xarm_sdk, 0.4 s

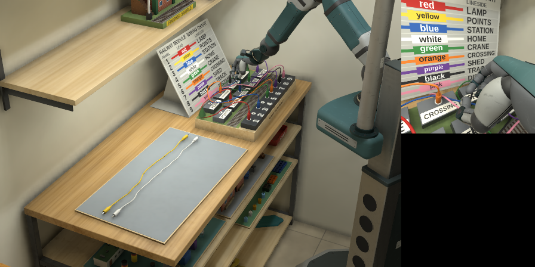R 666 149 950, 15 42 -90, 94 -33 0, 1, tips 18 34 106, 18 58 108, 6 43 74. Base. Camera -1200 1541 2102, 71 -47 -52, -55 -84 0
arm.set_servo_cartesian([666.4, 149.4, 950.4, 180.0, -26.2, 70.5])
arm.set_gripper_position(10)
arm.move_thumb(17.6, 34.5, 105.9)
arm.move_index(18.4, 58.1, 107.5)
arm.move_middle(6.0, 43.2, 73.8)
base.move(0.0, 0.0, 0.0)

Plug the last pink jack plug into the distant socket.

arm.set_servo_cartesian([664.5, 154.1, 935.6, 180.0, -26.2, 71.0])
arm.set_gripper_position(20)
arm.move_thumb(17.8, 34.0, 106.9)
arm.move_index(18.5, 59.3, 108.2)
arm.move_middle(5.7, 43.4, 74.0)
